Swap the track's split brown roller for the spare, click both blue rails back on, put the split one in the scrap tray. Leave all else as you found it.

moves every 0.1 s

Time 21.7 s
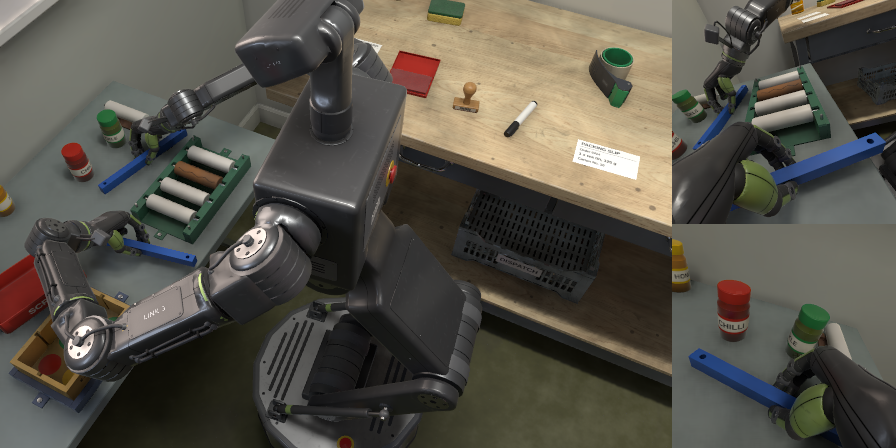C554 R379778507474593475421494561012t516532624i524560625m506558624r489543556l478542551e480723537 L393775435537593498476507403012t515467624i524440626m507440625r490457556l478458551e408722352

L498518497500503501500
L500513499
L500507500
L500502500
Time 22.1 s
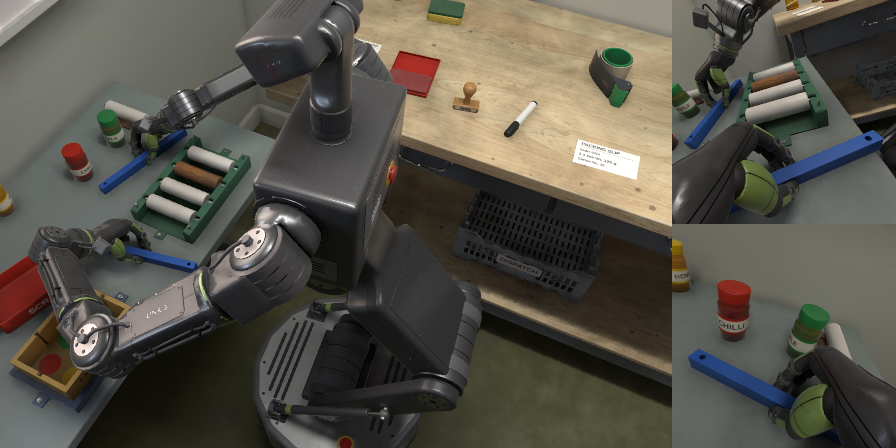C554 R379778507474593475421494561012t516532624i524560625m506559625r489543556l478542551e480723537 L392780435537593497474507404012t516467624i525440626m507440625r490457556l478458551e408724354

hold
hold
R502502500t500511497i499494499m500496499 Lt501489497i499506498m499505498
R502500500t501500500i500499500m500499500 Lt499500500i500501500m500501500
R502499500t500498500i500502500m500502500 L501499499t500502500i500498500m500498500
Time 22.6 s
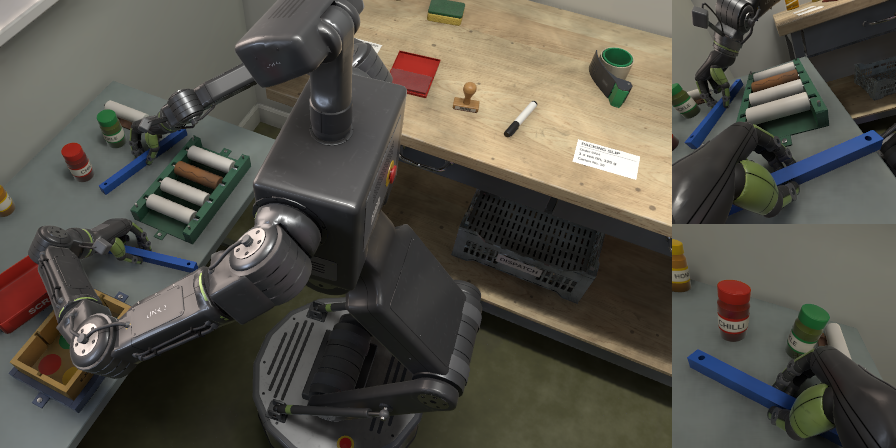C554 R379778507474593475421495561014t517530625i525560626m506559625r489543556l478542551e480722537 L392780435537593497475507404015t516469624i525439626m506439626r490457556l478458551e408724354

Rt500497500i500504500m500504500 L501499499t500504500i500496500m500496500
Rt499491500i500511500m500512500r500499502l500499501 Lt500510500i500488500m500489500r500501502l500501501
R501498499t499491499m500513500r501496504l501497503 L501498500t500513500i499487500m500487500r501504504l501503503
R501493499t499495499m500512500r500499505l501498505 L501493500t499508500i499491499m500491500r500501505l500501504
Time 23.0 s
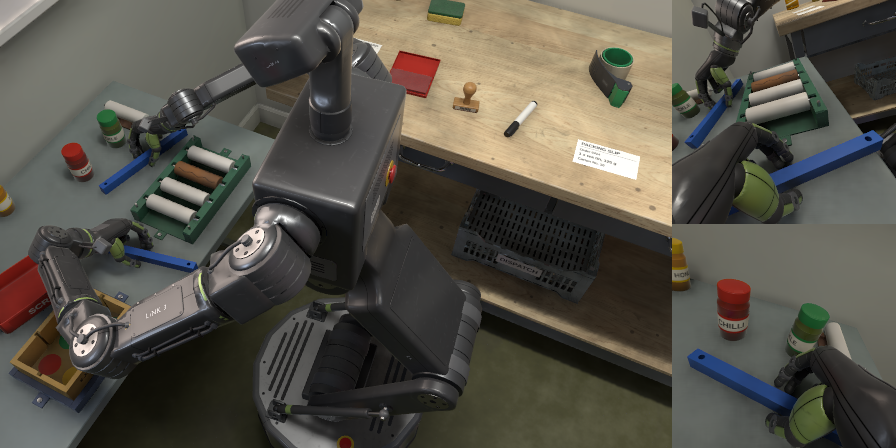C554 R379778507475593475421495561034t516522624i525570626m506571625r490540559l478539553e480722537 L392780435537593497475507404038t516480624i524427626m506427625r490459559l478460553e408724354

R500484499t499499500i499502500m500505501r500499503 L501487501r500501503l501501503
R500471500m500500501r500501504l500500502 L506480508501501504500r500499505l500499504
R500460500500501500500m500497500r500501504l500501503 L511475517502502508500l501501504e495489498
R499455503499504500500r500501503 L516472526504502511500l501501504e494488501
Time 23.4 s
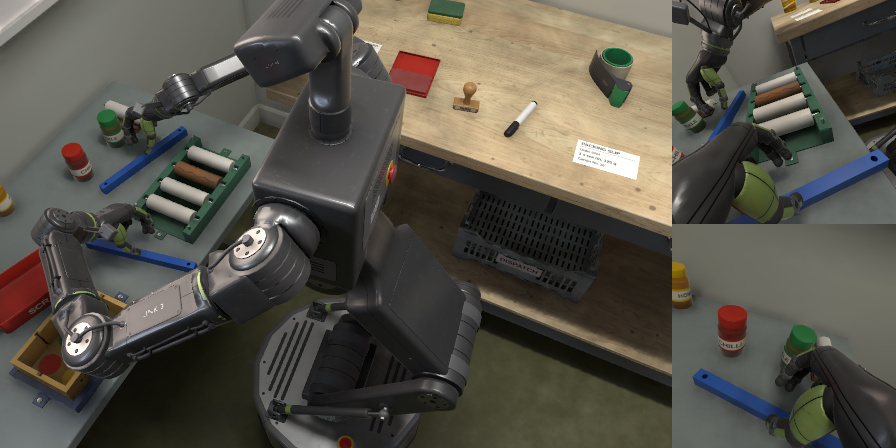C554 R379765508474593475422495562035t515522625i524571626m506572625r490542564l478540557e480718540 L395771440529596498472507404041t515481624i524425625m506426625r490459564l479461558e407721353

R497457507498507501500r500500502l501500502 L519472533505502514500r500500502e494490505
R495469511497512501500 L521476536506502515500l500500501e494493510
R495485514497515500500r500499501l500500501 L522481535506503515500r500501501e494493514
R494494515497517500500l500500501 L521484535506503515500r500501501e495495518
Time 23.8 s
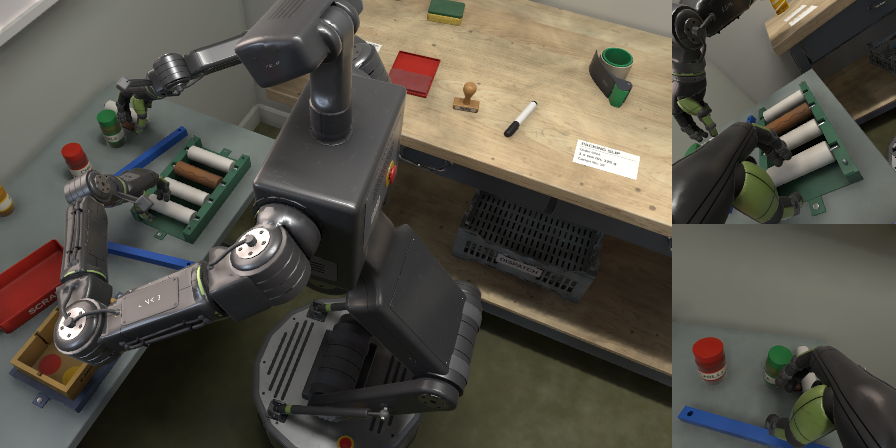C554 R377754513469592476435498576035t515522625i524571626m506571625r490541565l478540559e478714540 L403762456506600506467508406041t515481624i524425625m506426625r490459566l479461559e404717356

R494497516496517501500r500499501 L521485535506502515500
R494499515496517501500 L521487534506502515500
R494500514496517501500 L521489534505503515500
R494499514496517501500 L521494534505503515500
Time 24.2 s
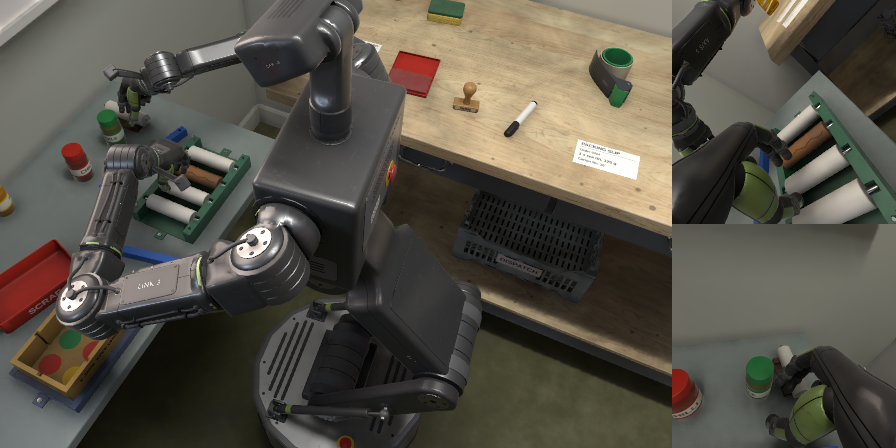C554 R373754520461590479458503590035t515522625i524571626m506571625r490540566l478539559e474715538 L411757472483598514461507408041t515481624i524425625m506426625r490460566l479461559e402716367

R495499513497517501500 L520500534506502515500
R495499513497517501500 L519505531506502514500
R494499513496517501500 L517507527505502512500
R494499514496517501500 L512507518503502509500
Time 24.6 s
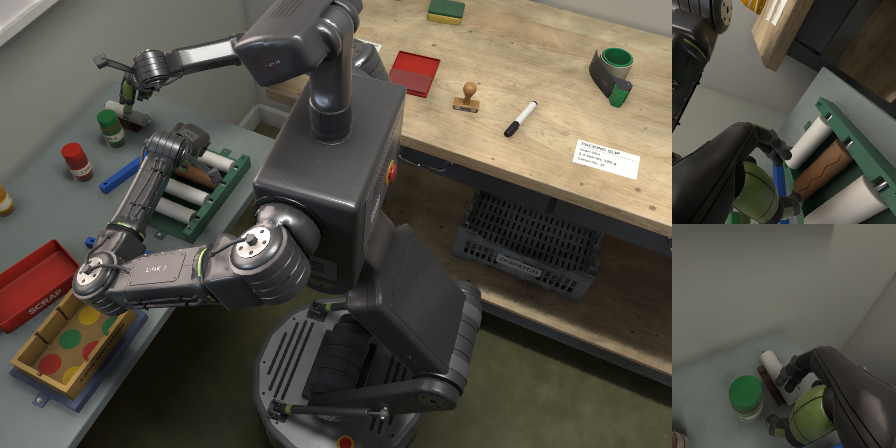C554 R371754527456588484479508598035t515522625i524571626m506571625r490540566l478539559e470716535 L417759485467592522458506410041t515481624i524425625m506426625r490460566l479461559e405719380

R494499513496517500500 L508505510502501506500
R494499513497517500500 L503502504
R494499512497517501500
R494499513496517501500e485493491
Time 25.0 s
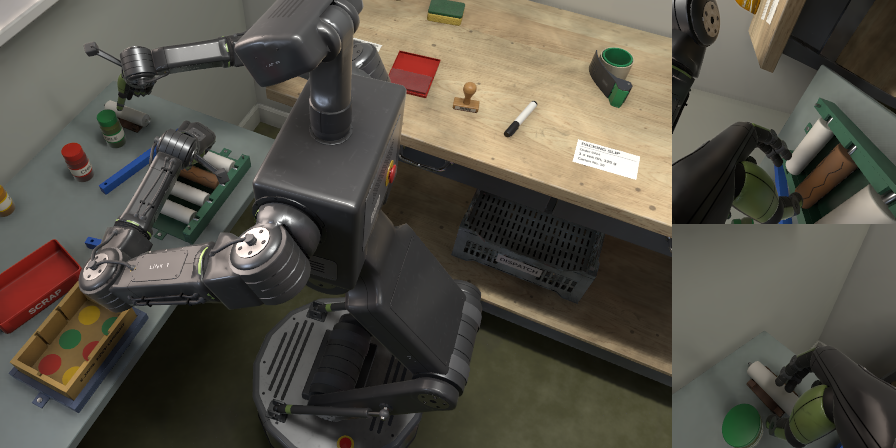C554 R367754534451587491508515599035t515522625i524571626m506571625r490540566l478539559e464715531 L419760488462590524457505410041t515481624i524425625m506426625r490460566l479461559e406721383

R494498514496517501500e484490491
R494499515497517501500e483491489
R493501514497517501500e482490487
R494508513497516501500e483492486
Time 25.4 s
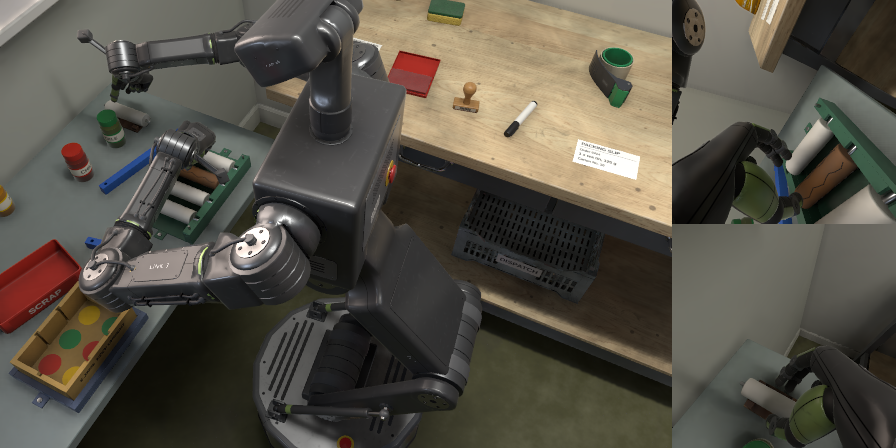C554 R364755541448585499533521592035t515522625i524571626m506571625r490540566l478539559e458711526 L419760488462590524457505410041t515481624i524425625m506426625r490460566l479461559e406721383

R495515511497513501500
R498517506498508500500
R501514501
R501507499
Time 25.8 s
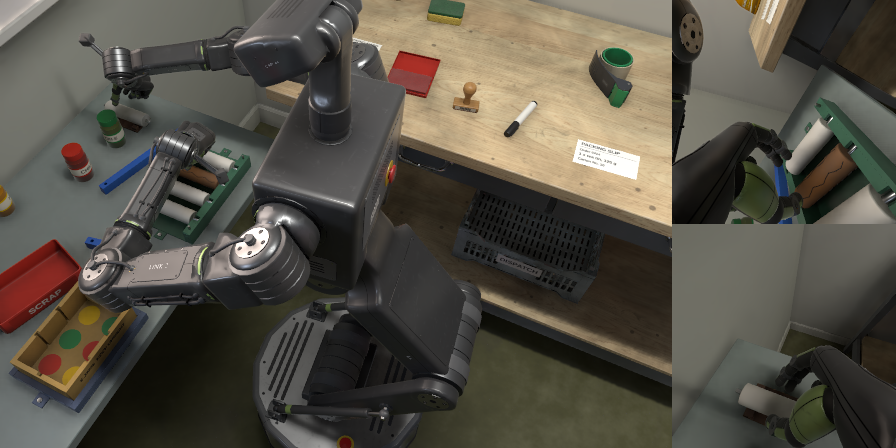C554 R363762544448585502542523588035t515522625i524571626m506571625r490540566l478539559e454711522 L419760488462590524457505410041t515481624i524425625m506426625r490460566l479461559e406721383

R501501499
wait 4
R501497499
hold
hold
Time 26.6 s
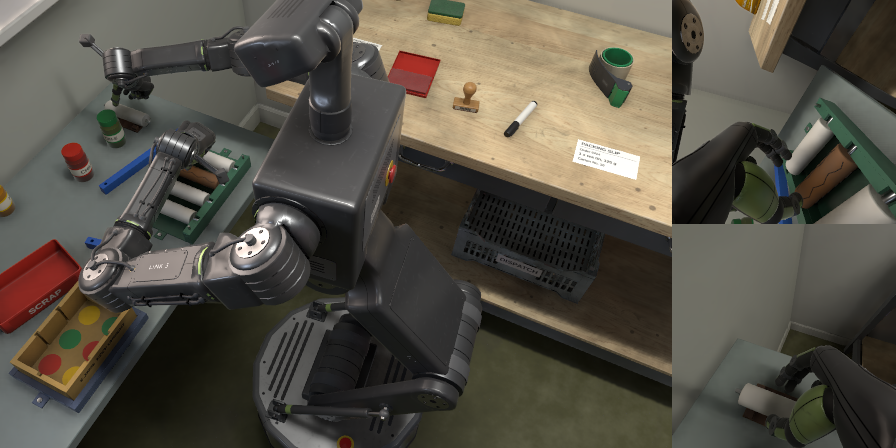C554 R363762544448585502542523588035t515522625i524571626m506571625r490540566l478539559e454712522 L419760488462590524457505410041t515481624i524425625m506426625r490460566l479461559e406721383

hold
R501502499t500494500i500506500m500506501 L501504498
R500508499500501500500 L500511498
R499516499m500505500 L500520497
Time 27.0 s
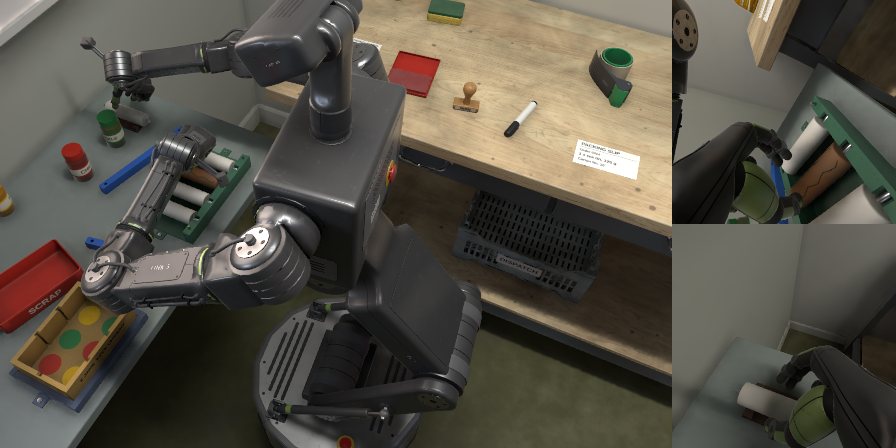C554 R362764544448585502543524587045t515517625i524577626m506577626r490540566l478539559e453712521 L418764488462590524457505410041t515481624i524425625m506426625r490460566l479461559e406722382

R499520500e495503491 L500525497
R500520500500500501500e496503493 L500523497
R501517500 L501518498
R502513499 L501513499
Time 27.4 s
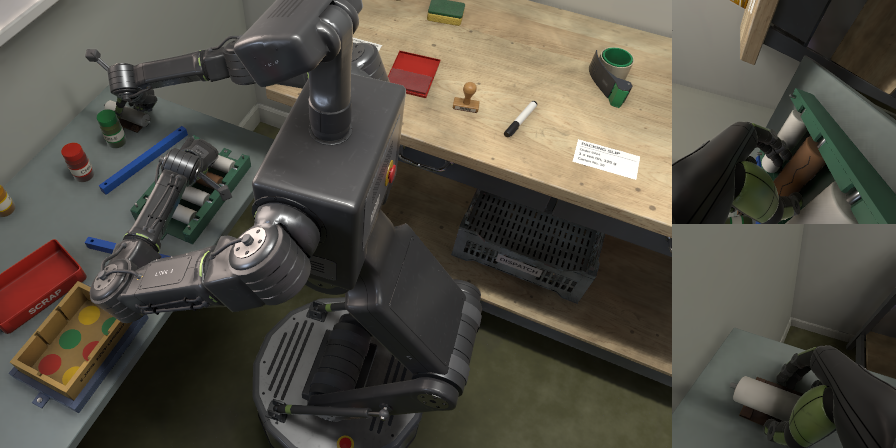C554 R362774545448585502543524587046t515516625i524577626m506578625r490540566l478539559e452714518 L418774487462590523457505410041t515481624i524425625m506426625r490460566l479461559e409727381

R501508498 L501509499
R500503498 L501504499
L500501499499500500500
hold
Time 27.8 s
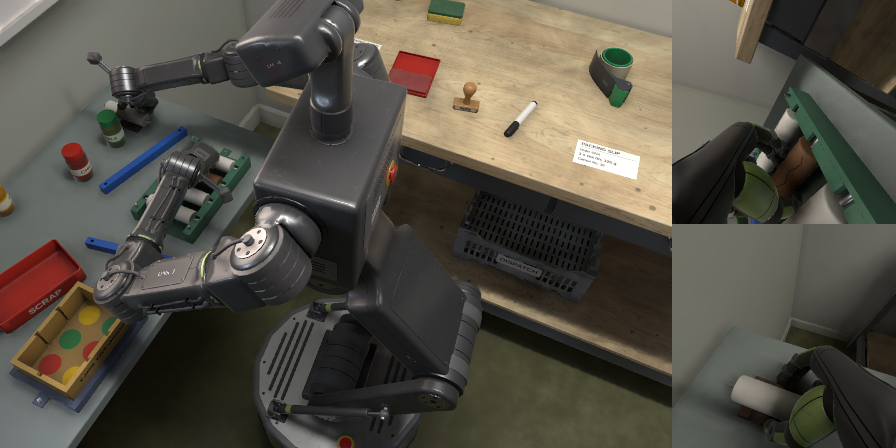C554 R362775545447585503543523587046t515516625i524577626m507577624r490540566l478539559e451715517 L419775487462590523457505410039t515480624i524425625m506427625r490460566l479461559e410728381

Li500501500
Rm500501502 L500500499t501501501
R501501498499500500500t500507500i500494500m500497502 Lt501496500i500504500m500504500
R500501497499501500500m500496501 Lm500505500
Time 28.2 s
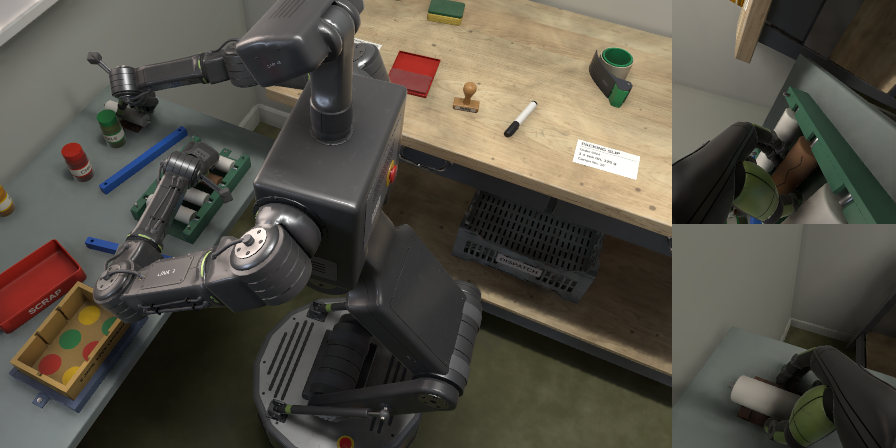C554 R362775545448585503543523587044t515517625i524576626m507576625r490540566l478539559e451715517 L418776487462590523457505410037t515479624i524427625m506428625r490460566l479461559e410728381

R499502496498501499500i500494500m499495501 Lt500495500i500504500m500505500
Rt500500499i500494500m499495500 Li500504500m500499499
Rt500499500i500494500m499495501 Lt500500499i500499500m500502499
Ri500494500m500496501 Lt501492498i499503499m500506498r500500499l500500499
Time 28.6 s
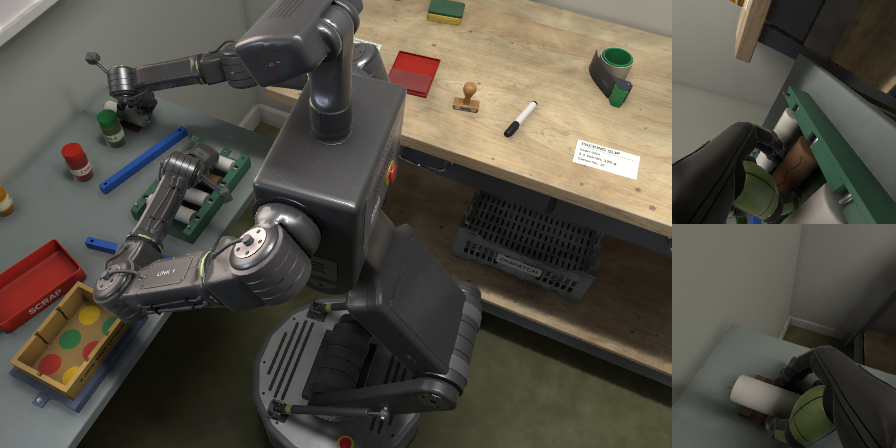C554 R361775545449586502544524587033t515520624i524567626m506568625r490540566l478539559e450715515 L418776487462590523457505410033t515476624i524429625m506429625r490460566l479461559e410728381

Ri500500499m500496500 Lt501485496i499507498m500510497r500500497l501500497
Rm500495500 Lt502480495i499510498m499512497
R501500497t501507499i500496499m500499500 L500497499r500500497l501499497
Rt501515497i499491499m499496498r500500498l500500498 L501492499r500500497l501499497
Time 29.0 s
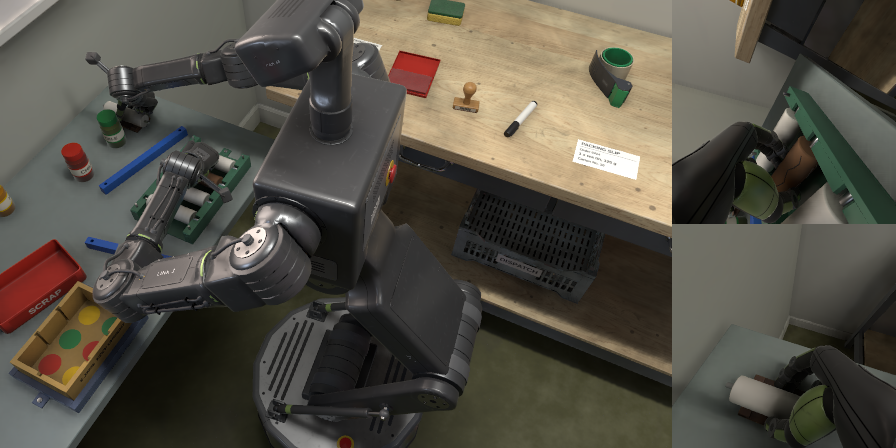C554 R361775545448586502544524587031t515520625i524566625m507566625r490540566l478539559e450715516 L418775487462590523457505410030t515475624i524430625m506430625r490460562l479461556e410728381

R501499497t502522495i499488498m499492497r500500497 L501486499m500511496r500500497
R501494497t502523494i498488497m499490496r500500497l501500497 L500480499r500500497l500500498
R501486498i498487496r500500497 L499475497r500500497l500500498
R500472499t501516497i499490498m500493498r500500497l501501498 L491477489501497500500
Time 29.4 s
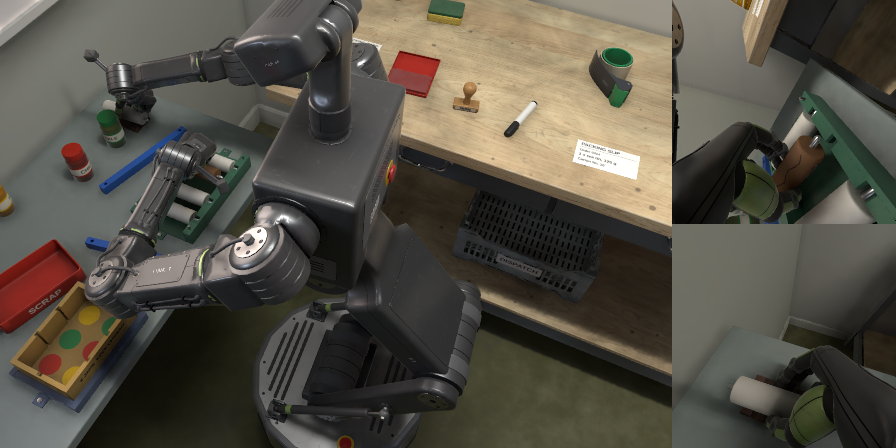C554 R361772544449586502544525586029t515522624i524566626m506566625r490540562l479540556e451714517 L418767487462590523457505410030t516475624i524430625m506431625r491460559l479460553e408725381

R503463498r500500497l501501498 L480481479502493500500e492490479
R512463487502500500500t501518496i499489497m500492497r500500497l500500498 L471484471502490500500t500480494r499499498l500499499
R522470476503500499500t502521495i498488496m499490496l500500498 L467486467502489500500
R529482469504500498500t503523494i498487496r500501497l500500498 L465489466502488500500
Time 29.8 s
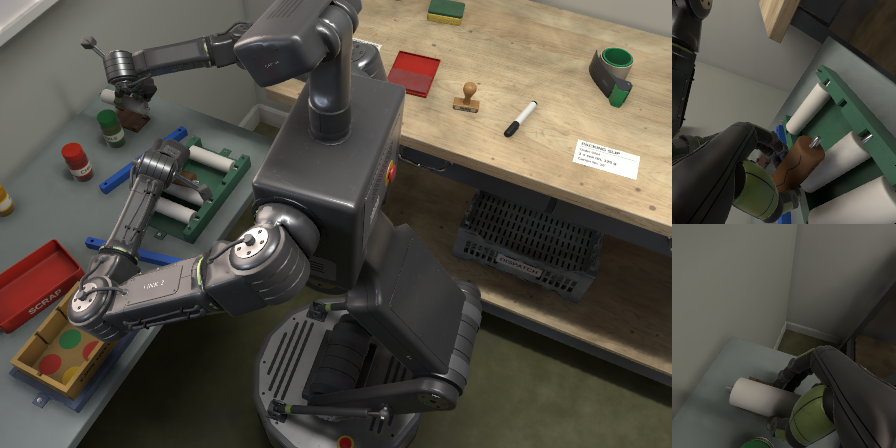C554 R368758537449586505544521587029t514521624i524565626m506566625r490540559l479540553e456710525 L404761474459589519472508404030t515475624i524430625m506431625r490459557l479459552e405721369

R533492465505500498500i498488496l500501498e513500513 L464491466501488501500r500499499l500499499
R535497463505500498500e508493511 L465493466501488501500
R536497463505500497500r499501499l500501499e503486508 L464494465502488500500
R535497463504500497500e499481505 L464496465502488500500r500498499
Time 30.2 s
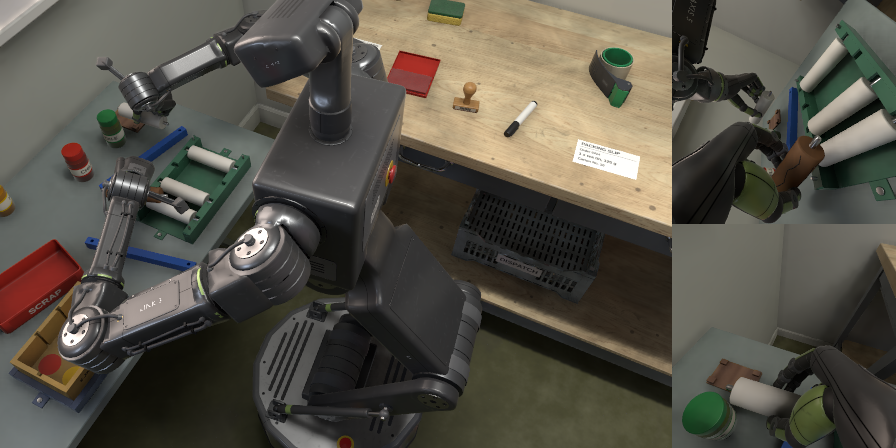C554 R383757522452587511544513589029t514521624i524565626m506566625r490541557l478541552e460707530 L387758459456589514490510401030t515475624i524430625m506430625r490458556l478458551e406719354

R535498462504500497500e494478501 L463497465502487500500
R536498463505500497500r500502499e490480496 L465498466502487500500
R536498463505500497500e487479492 L464496466502488501500
R536497462505500498500e483478487 L464496466501488501500
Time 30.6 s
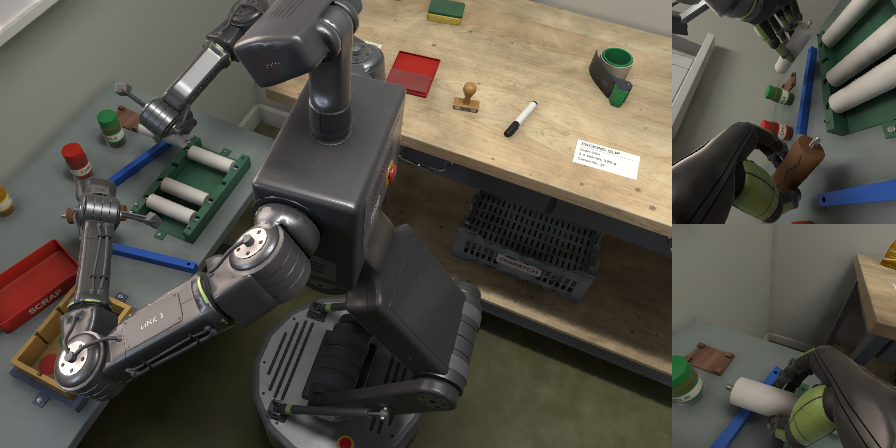C554 R399756506454587518544505589029t514521624i524565626m506566625r490543556l478542551e456698529 L371757443453588508509513401030t515475624i524430625m506430625r490457556l478458551e408717342

R536497462505500497500e480478482 L464497466501488500500
R536498463504500497500e477477475 L464499466502488500500
R534500465504500498500e477480472 L464501466502488501500
R526510473504500498500e479488471 L465505466502488501500
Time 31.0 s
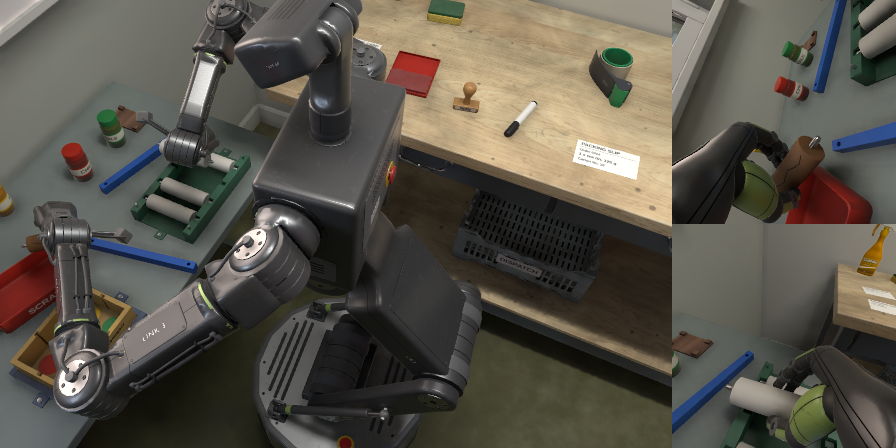C554 R414757491457587523544498590029t514521624i524565626m506566625r490543556l478542551e447689520 L354758428453588501527516405030t515475624i524430625m506430625r490457556l478458551e411715335

R517520483502501498500e482495474 L466506467502488501500
R508520493e490502484 L469507471501489500500
R503515499 L473508476501490500500
R502508501t504523494i498487495 L481505483501493501500
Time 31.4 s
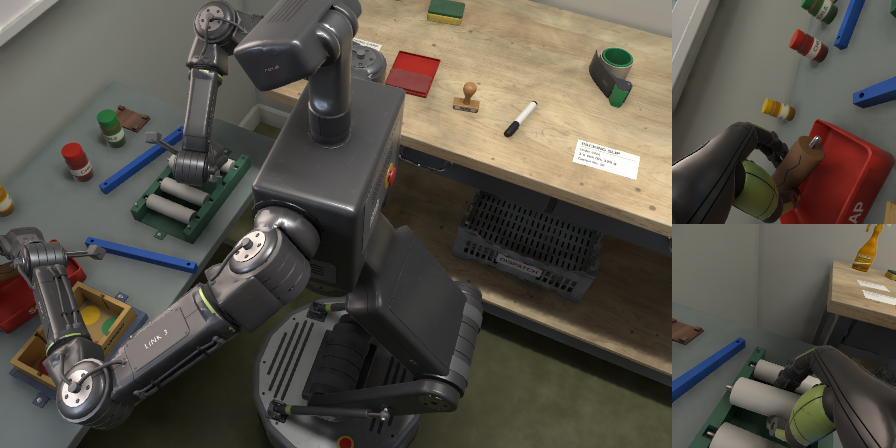C554 R416765488458587525545496589029t514521624i524565626m506566625r490543556l478542551e443689513 L341762415453588496542518411030t515475624i524430625m506430625r490457556l478458551e413716332

L490501490500496501500
L497500495
L500499499
hold
hold
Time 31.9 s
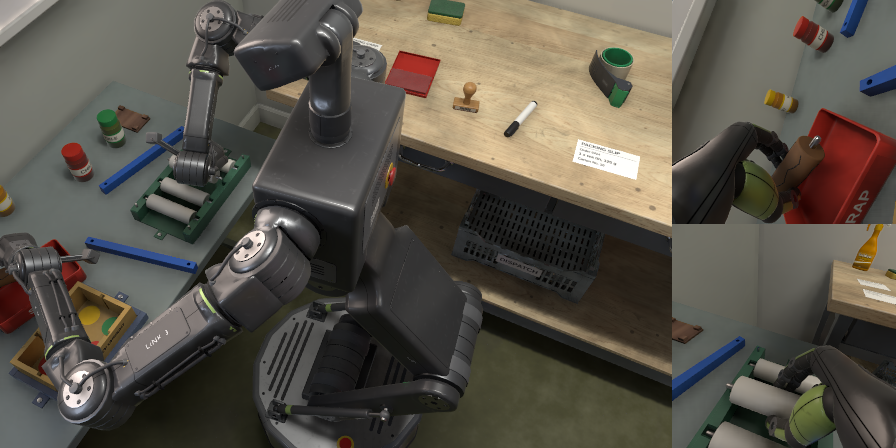C554 R416765488458587525545496589029t515521624i524565625m506565625r490543556l478542551e443689513 L339763413453588495544518412030t515475624i524430625m506430625r490457556l478458551e413716331

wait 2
L502498501
R501499502 L503498502
hold
L502498502
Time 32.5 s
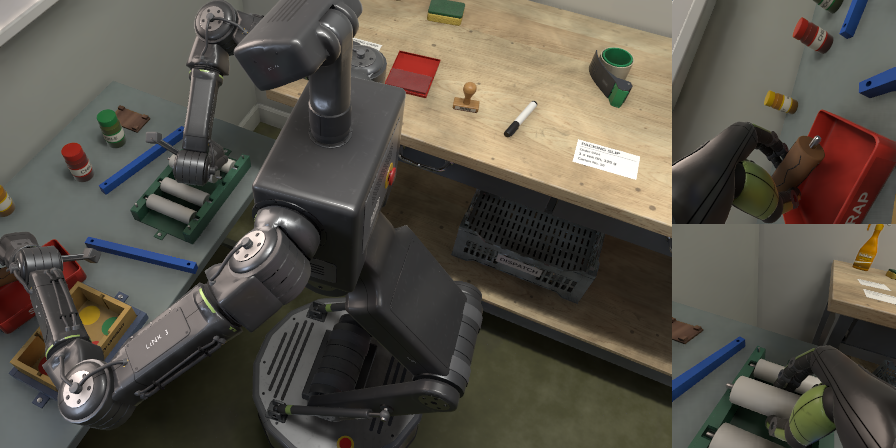C554 R416765488458587525545496589029t515521624i524565625m506565625r490543556l478542551e443689513 L339763414453588495544518412030t515475624i524430625m506430625r490457556l478458551e413716331

hold
hold
R503502503502501501500 L501500501498502499500
R504504505503501501500 L501504501495504498500
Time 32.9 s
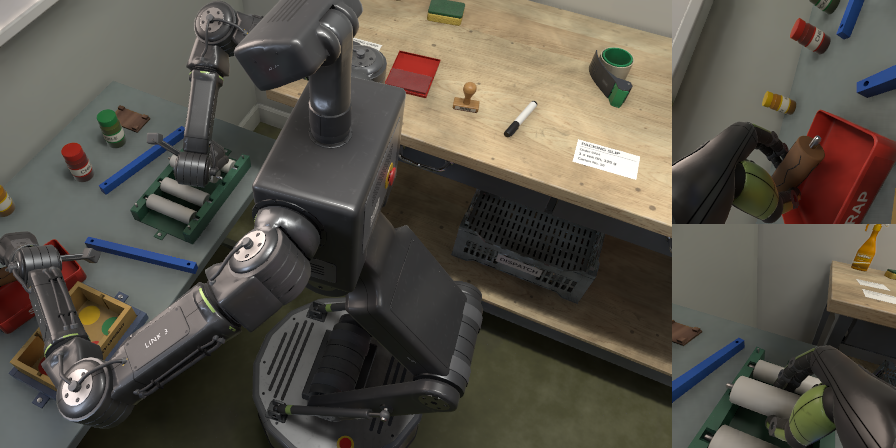C554 R417766489458587527545495589029t515521624i524565625m506565625r490543556l478542551e443690513 L339763414454588494542516411030t515475624i524430625m506430625r490457556l478458551e413716332

R503506504 L501509502492506497500e492491510
R502508502 L502513503490507496500
R501511501 L501519502492505497500
R502513500 L502525501496503498500
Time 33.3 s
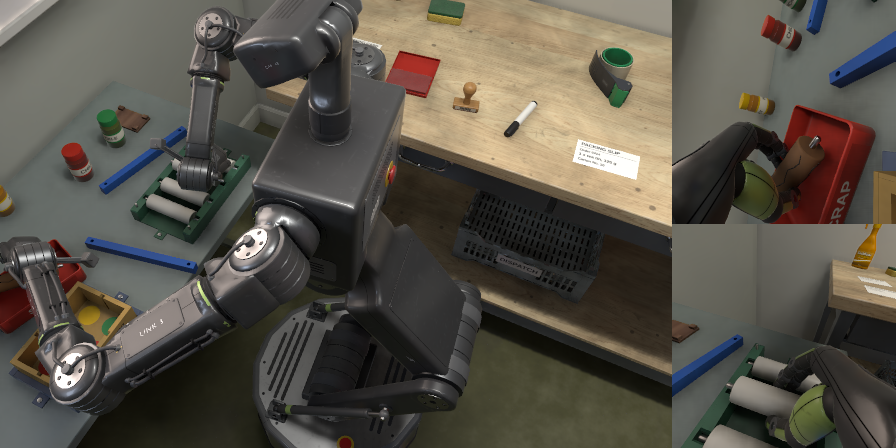C554 R417770490458586527546494589029t515521624i524565625m506565625r490543556l478542551e442692512 L339770415457589487535503406030t515475624i524430625m506430625r490457556l478458551e410714336

R502511500 L502520500
R501509500 L502514500
R502505500t502523494i497486496m500492497 L501509501
R502504501 L501507501
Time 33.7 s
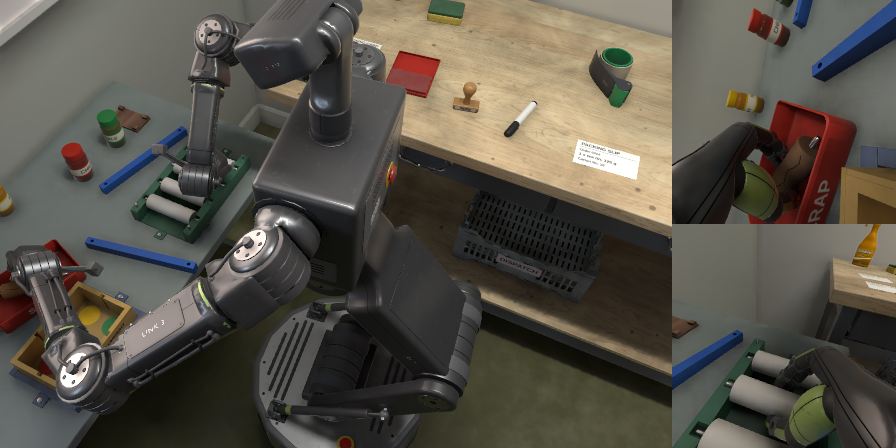C554 R417773489457586528546493589029t515522624i524565625m506565625r490543556l478542551e442695510 L339778414457590487534502406030t515475624i524430625m506430625r490457556l478458551e410717338

L501503501
hold
hold
R502501501t501511498i499492498m500496499 L501498501499500500500t500490498i500504499m500505499
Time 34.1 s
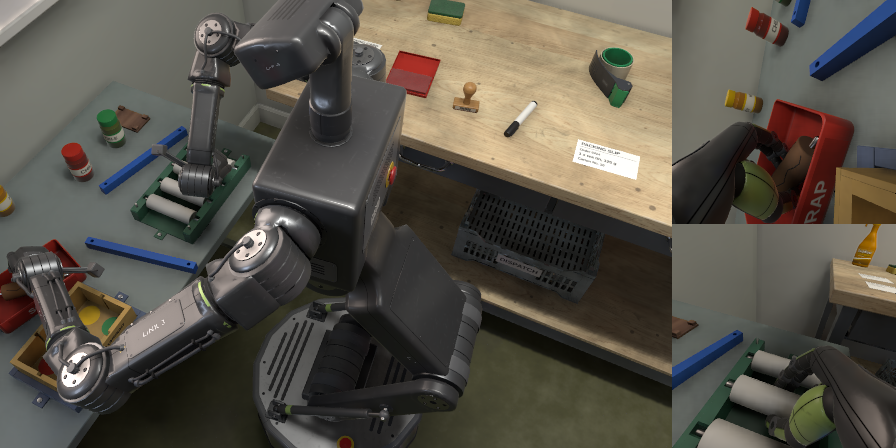C554 R417773489457586528546493589029t515521624i523565626m506565625r490543556l478542551e442695510 L339779414457589487534502406030t515475624i524430625m506430625r490457556l478458551e410717338

R502500502t500499500i500499500m500501500 Lt501500500i500501500m500501500
R502500502t500498500i500502500m500502500 Lt500502500i500498500m500498500
Rt500497500i500504500m500505500 Lt500503500i500496500m500496500
Rt500496500i500509500m500510500r500499502l500499501
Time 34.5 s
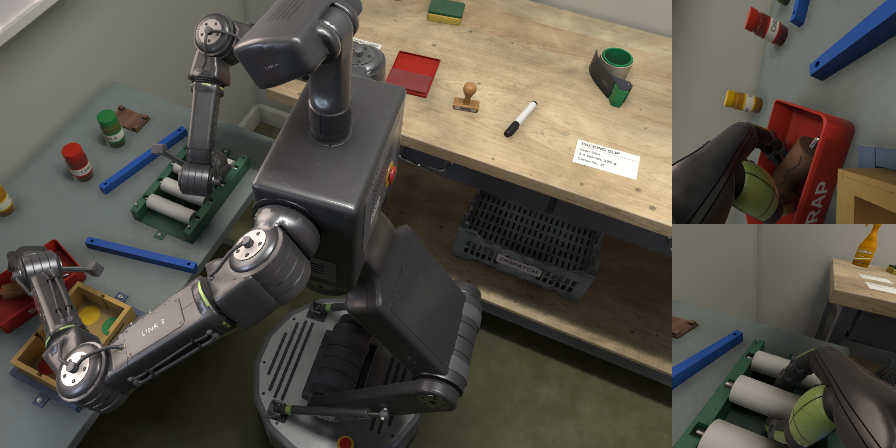C554 R417773489458586528545494589034t515518624i523569626m507566625r490543556l478542551e442694511 L339778414457589486534502406036t515478624i524427625m507427626r490457556l478458551e410717339

R502499501t500497500i500507500m500511500r500500504l500499504 L501497501t500502500i500499500
R502494502t500501500m499512501r500499504l500499503 L501491501r500501502l500501501
R502488503t500503500m499511501r500497504l501499505 L502485501t500502500r500502506l500502505
R500481504500498500500t500503500m499510501r500498504 L505479501500501499500i500499500r500501504l500501504
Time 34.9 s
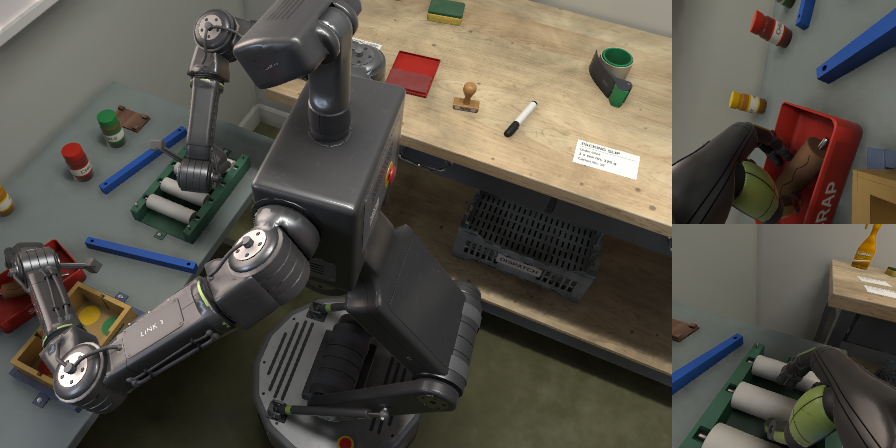C554 R417769490458586528545494589043t515518624i523574626m506577625r490541561l478540556e442693511 L340774415458590486534501406039t515480624i524427625m507426626r490459560l478460554e410716338

R495477504500494500500m500504500r500499505l501499504 L509475503500503497500r500503504l500501503
R490479506500489499500m500497500l500500502 L517475506501506492500r500502504l501502503
R486484508500485498500m500495500 L527480510501509487500l501501503
R484488509500483498500r500500501l500500501 L530485512501510486500
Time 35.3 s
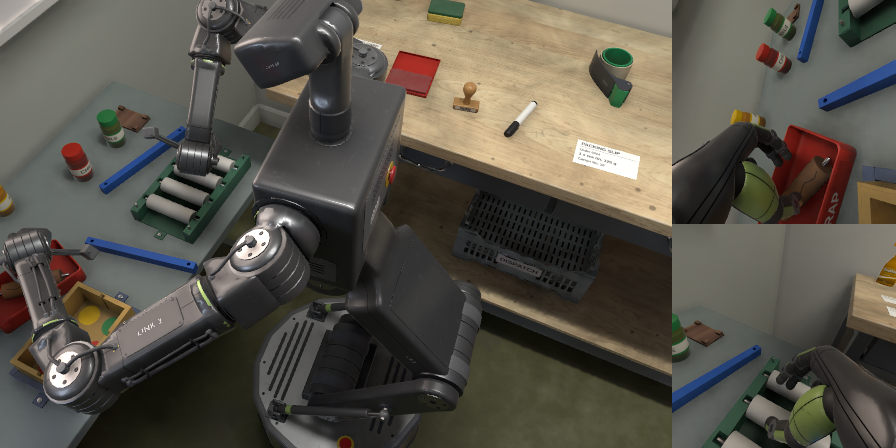C554 R411761492455587520528493596041t515519624i523574626m506576625r490540565l478539559e444684515 L349765418469595491523499403040t515480624i524426625m507426626r490461564l479461558e409711336

R483490510500482498500 L531487513501510485500r500500502l500500502
R483493510500482498500 L531490512501510485500
R484495510500483498500 L531492512502510485500r500499501l500500501
R484496510500483499500 L531494512502511485500r500499501
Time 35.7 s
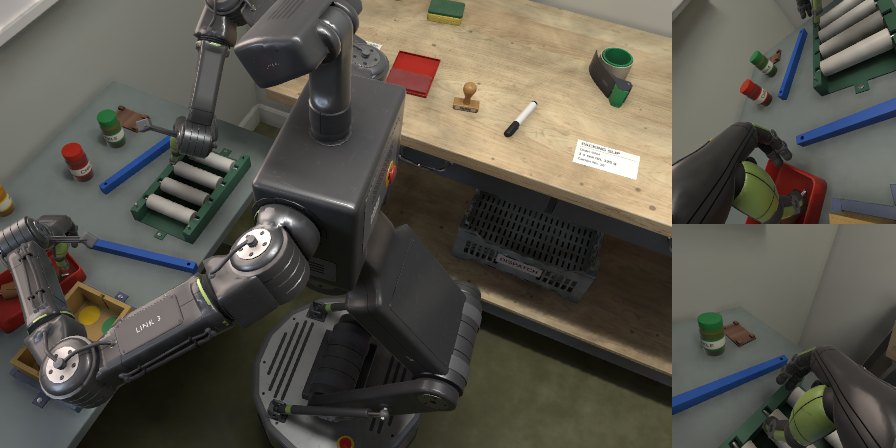C554 R403759496455589508501492600040t515519624i523575626m506575625r490540566l478539560e449677520 L363762423490599497507497400040t515480624i524426625m507426626r490460566l478462559e408709337

R484497510500482499500e514495516 L530495512501511485500
R484497510500482498500e516501519 L530496512501510485500e495500512
R484497510500483498500e516501518 L530497512501510485500
R483498509500483499500e516502517 L531500513501510485500
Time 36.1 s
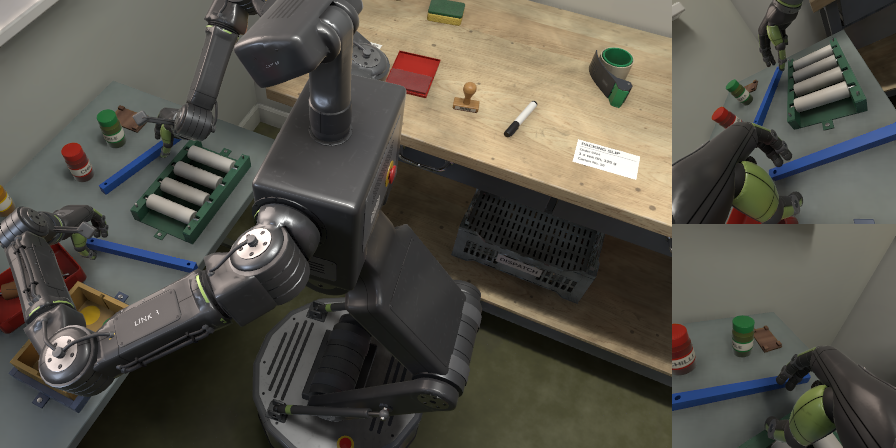C554 R396758500457590496474492596040t515519624i523575626m506575625r490540566l478539560e455676528 L377760429513599498491499400040t515480624i524426625m507426626r490460566l478461559e406710342

R484499509500482499500e517505517 L531505512501510485500
R483500509500482498500e515503514 L530507512501510486500
R483502509500483498500e514505513 L527509511501509487500
R483503509500483498500e514510513 L521509508501507490500
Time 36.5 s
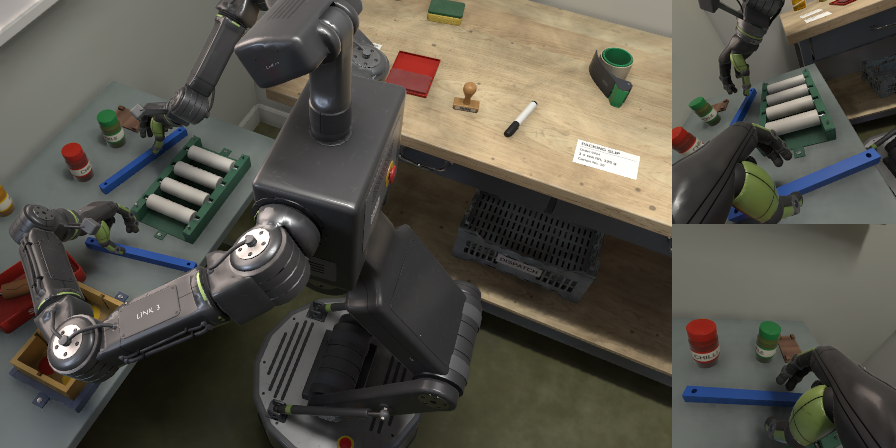C554 R388759503463592486449493586040t515519624i523575626m506575625r490540566l478539560e462677535 L390764433533594496477504403040t515480624i524426625m507426626r490460566l478461559e405714348

R483504509500483499500e512512511 L514506505501505494500
R483506508500483499500e509513508
R484508508500483498500e507513506 L502500500500500499500
R488507506500486499500e506512505
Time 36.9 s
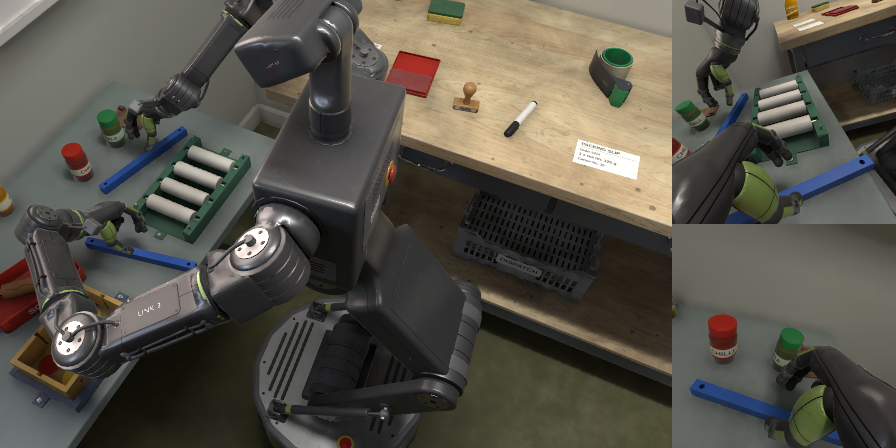C554 R380763507471593477428494570040t515519624i523575626m506575625r490540566l478539560e467682539 L392765434537593496474506404040t515480624i524426625m507426626r490460566l478461559e405716351

R492504504500491500500e502509502
R496502502500496500500
hold
hold
hold
